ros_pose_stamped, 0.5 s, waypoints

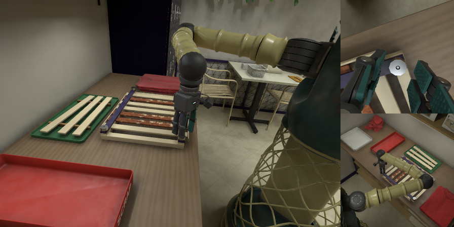R 537 -387 89, 0 -1 -100, 99 11 0, 43. Base. Camera 971 -38 457, -62 -61 -49, -73 68 8
pose: {position: {x: 0.5372, y: -0.3868, z: 0.0890}, orientation: {x: 0.667, y: 0.745, z: -0.003, w: 0.001}}
gripper: {position: 0.0435}
base: {forward: 0.0000, left: 0.0000, turn_left: 0.000}

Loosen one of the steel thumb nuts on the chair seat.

pose: {position: {x: 0.5386, y: -0.3873, z: 0.0635}, orientation: {x: 0.665, y: 0.747, z: 0.001, w: -0.001}}
gripper: {position: 0.0231}
base: {forward: 0.0001, left: 0.0000, turn_left: 0.000}
